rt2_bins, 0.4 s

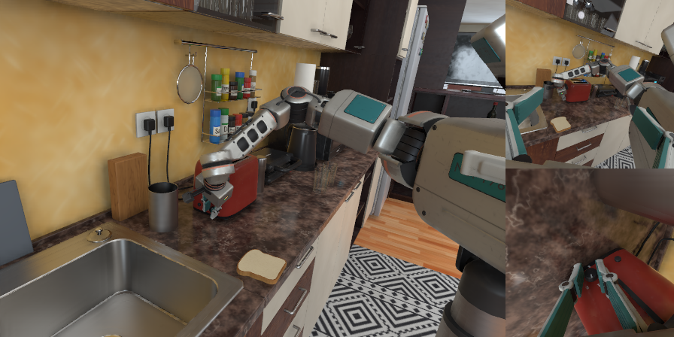R 574 -525 43, -3 -59 -81, 63 -64 44, 23. L 322 125 434, 16 -98 -7, -99 -16 5, 144. Camera 711 387 518, -27 -91 -33, -96 26 7

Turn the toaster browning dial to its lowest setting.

0 129 127 129 168 168 133 221 128 128 128 128 128 128 0
